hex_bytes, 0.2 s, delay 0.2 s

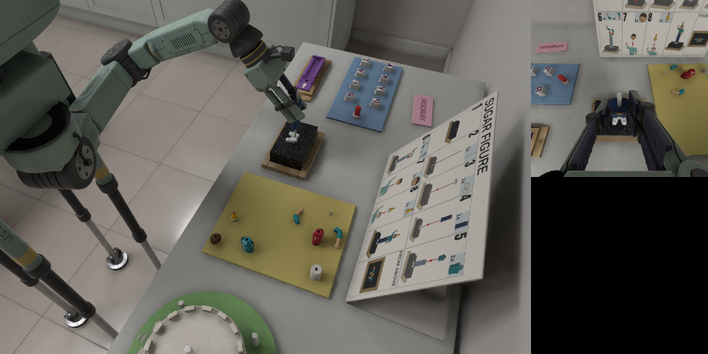R 62 605 669, 59 77 -25, -39 0 -92, 29. Base. Camera 758, -1 79 61, 100 2 0

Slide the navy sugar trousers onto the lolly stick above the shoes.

7BC807846800800800FFF800800800
